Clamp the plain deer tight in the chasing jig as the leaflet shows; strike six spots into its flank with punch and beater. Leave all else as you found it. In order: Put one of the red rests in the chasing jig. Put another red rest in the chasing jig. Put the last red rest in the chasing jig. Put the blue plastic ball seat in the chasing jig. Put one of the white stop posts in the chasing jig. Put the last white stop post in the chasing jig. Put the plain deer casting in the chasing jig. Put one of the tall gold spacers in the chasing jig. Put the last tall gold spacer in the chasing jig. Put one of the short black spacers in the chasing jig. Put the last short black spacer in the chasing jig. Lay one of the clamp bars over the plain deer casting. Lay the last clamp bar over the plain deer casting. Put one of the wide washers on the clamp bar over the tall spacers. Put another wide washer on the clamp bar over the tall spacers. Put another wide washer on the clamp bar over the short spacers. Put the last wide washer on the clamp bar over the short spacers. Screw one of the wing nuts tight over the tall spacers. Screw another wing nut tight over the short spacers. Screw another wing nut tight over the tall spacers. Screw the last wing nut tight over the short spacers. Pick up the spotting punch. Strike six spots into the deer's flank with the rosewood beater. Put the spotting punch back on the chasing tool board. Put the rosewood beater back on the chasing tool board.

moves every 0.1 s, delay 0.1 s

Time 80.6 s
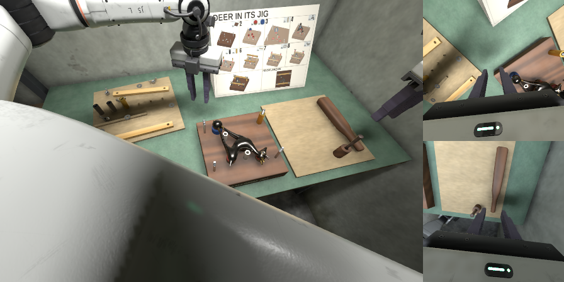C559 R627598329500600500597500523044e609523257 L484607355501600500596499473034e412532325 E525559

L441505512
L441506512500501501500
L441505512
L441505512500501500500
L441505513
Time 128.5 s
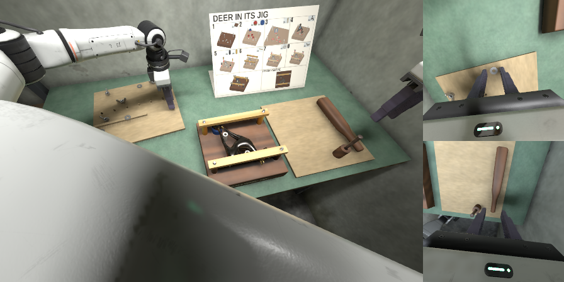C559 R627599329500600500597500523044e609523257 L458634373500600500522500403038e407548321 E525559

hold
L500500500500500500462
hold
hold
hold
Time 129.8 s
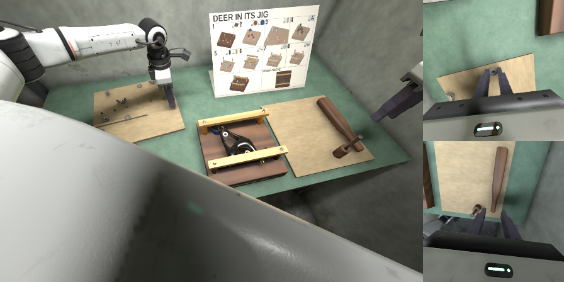C559 R627599329500600500597500523044e609523257 L463628371500600500522500403023e408546321 E525559

L548480483
L551479482e527492513
L552479481500501500500e531492513
L552480481
L552480481
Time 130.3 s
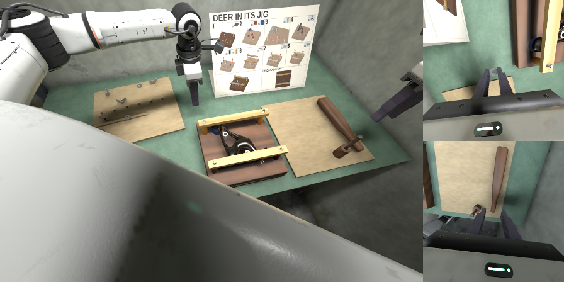C559 R627599329500600500597500523044e609523257 L491616361499600500521500402023e424543328 E525559

L551480481
L551480481
L552481481
L553483481
L553486481500501499500
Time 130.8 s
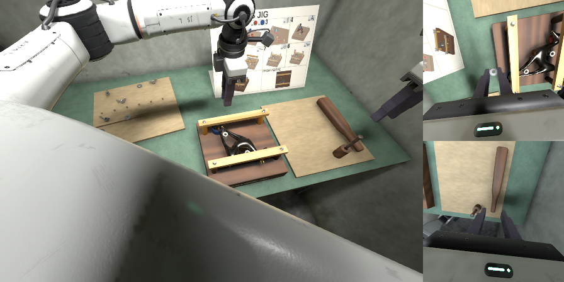C559 R627599329500600500597500523044e609523257 L519606351499600500522500402023e447540331 E525559

L551490481
L547495483
L534502488
L520507493
L508506497
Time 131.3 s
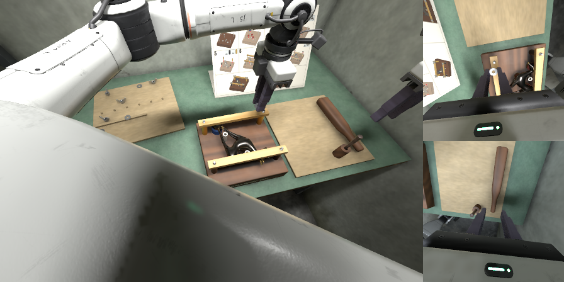C559 R627599329500600500597500523044e609523257 L540605343500600500521500402023e467539328 E525559

hold
hold
L506501501
L511503501
L509504501
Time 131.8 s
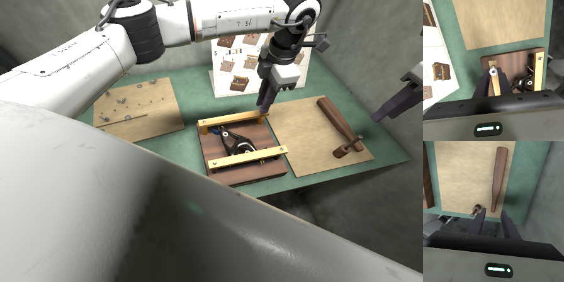C559 R627599329500600500597500523044e609523257 L543606343500600500521500402023e470540327 E525559

L505504501
L502505501
L500507500
L500507500
L500507500
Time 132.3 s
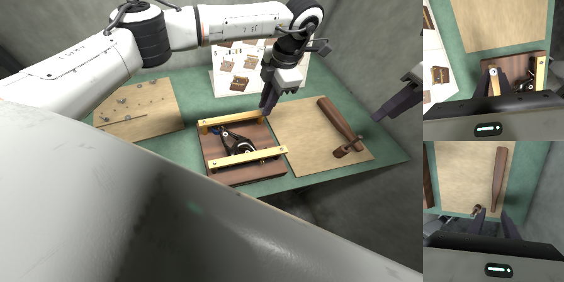C559 R627599329500600500597500523044e609523257 L544609343500600500521500402023e471541326 E525559

hold
hold
hold
L500502500500500500510
L500502500500500500508
hold
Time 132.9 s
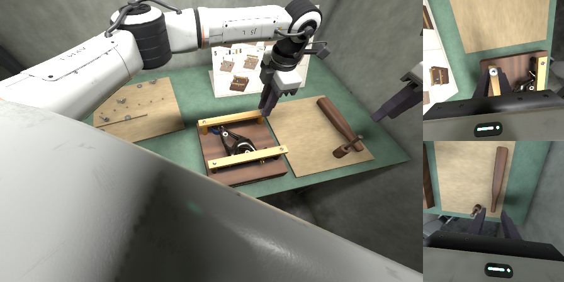C559 R627599329500600500597500523044e609523257 L544610344500600500521500402032e471542326 E525559

hold
L498494500500500500507
L495483500
L484480502
L467487504500499500500
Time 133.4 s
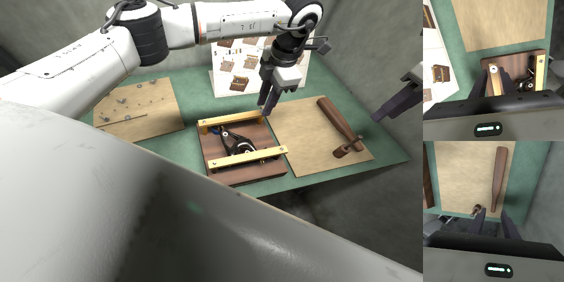C559 R627599329500600500597500523044e609523257 L541605344500600500521500402038e467539328 E525559

L452496505
L444501505499498500500
L440504505499498501500
L439505505499498501500
L440506505
